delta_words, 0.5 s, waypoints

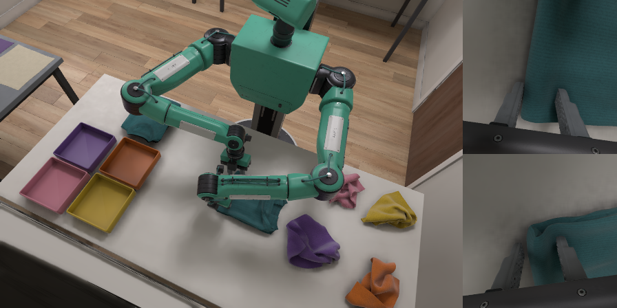R 62 1030 491, 7 95 -29, 91 -18 -36, 40. L 9 1030 372, 24 97 8, 88 -18 -43, 40. Base. Camera 1049, 3 86 50, 100 -4 0

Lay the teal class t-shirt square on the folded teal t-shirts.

R right 3 down 3 near 1 tipaway 0 close 5 L right 3 down 2 near 2 close 5 B500500500
